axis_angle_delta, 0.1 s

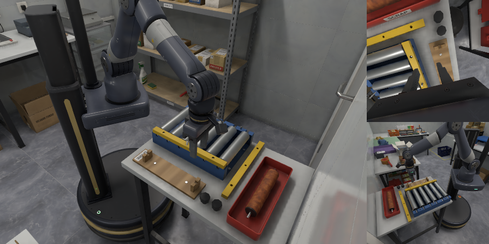R 207 -511 907, 0 0 -100, -86 -52 0, 46. Base. Camera -48 -989 1430, 31 73 -61, 93 -38 1

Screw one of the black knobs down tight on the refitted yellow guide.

position: 0.1 -5.9 -0.5; rotation: -0.98 -0.07 -0.18 0.3; gripper: 4.7
base: 0.0 0.0 0.0
